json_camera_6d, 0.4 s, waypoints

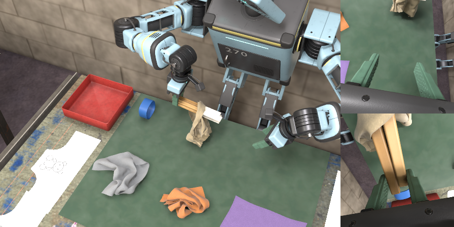R 28 -54 1541, -7 61 79, -45 69 -57, 31. L 306 83 1404, -45 28 85, 57 -64 52, 62. Base. Camera 2158, -3 -66 -75
{"right": {"position": [0.028, -0.054, 1.541], "rotation": [0.889, 0.395, -0.230, -0.452, 0.689, -0.566], "gripper": 0.031}, "left": {"position": [0.306, 0.083, 1.404], "rotation": [-0.689, -0.713, -0.126, 0.569, -0.641, 0.516], "gripper": 0.062}, "base": [0.000, 0.000, 0.000]}

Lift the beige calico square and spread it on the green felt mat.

{"right": {"position": [0.019, -0.079, 1.508], "rotation": [0.863, 0.500, -0.069, -0.447, 0.693, -0.566], "gripper": 0.000}, "left": {"position": [0.360, 0.109, 1.380], "rotation": [-0.691, -0.711, -0.128, 0.565, -0.642, 0.518], "gripper": 0.050}, "base": [0.000, 0.000, 0.000]}
